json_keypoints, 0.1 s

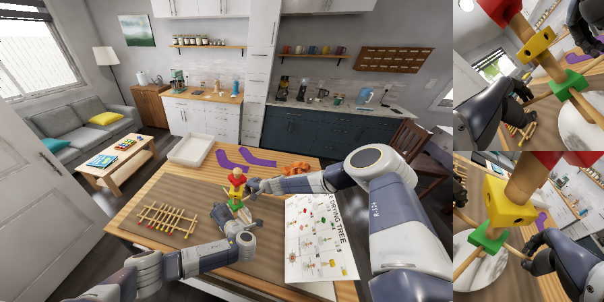R 612 -127 1050, 7 4 -100, 85 52 8, 11, tips 15 33 124, 24 59 125, 6 59 125, -10 43 56, -22 42 51. L 511 31 1046, 44 29 -85, -74 -42 -53, 25, tips 15 -27 124, 24 -67 125, 6 -67 125, -10 -41 64, -21 -39 58. Base. Head 0 37. Camera 122 -1 1712, 79 0 -61, 0 -100 0
{"right": {"points": [603.7, -131.2, 1169.9, 599.0, -134.6, 1049.0, 625.5, -118.4, 1051.6], "thumb": [14.6, 33.1, 124.4], "index": [23.8, 59.2, 125.4], "middle": [5.8, 59.3, 125.0], "ring": [-9.7, 43.0, 55.7], "little": [-22.0, 41.6, 50.8]}, "left": {"points": [457.5, -3.3, 1147.7, 493.9, 22.0, 1033.9, 527.1, 40.8, 1057.7], "thumb": [14.7, -27.1, 124.2], "index": [24.0, -67.0, 125.2], "middle": [5.9, -67.0, 124.8], "ring": [-10.1, -40.8, 63.7], "little": [-21.3, -39.4, 57.7]}, "base": [0.0, 0.0, 0.000], "head": [0.001, 0.650]}

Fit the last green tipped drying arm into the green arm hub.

{"right": {"points": [616.0, -153.3, 1180.0, 605.4, -160.2, 1058.6, 643.4, -137.0, 1062.2], "thumb": [14.6, 26.5, 124.5], "index": [23.7, 67.6, 125.5], "middle": [5.8, 66.7, 125.0], "ring": [-9.7, 41.0, 59.7], "little": [-21.5, 40.6, 54.3]}, "left": {"points": [439.0, 17.7, 1155.9, 475.5, 43.0, 1042.1, 508.9, 62.0, 1066.1], "thumb": [14.7, -26.7, 124.2], "index": [23.9, -67.2, 125.5], "middle": [5.8, -66.9, 125.1], "ring": [-10.1, -40.8, 65.7], "little": [-21.2, -39.5, 58.6]}}
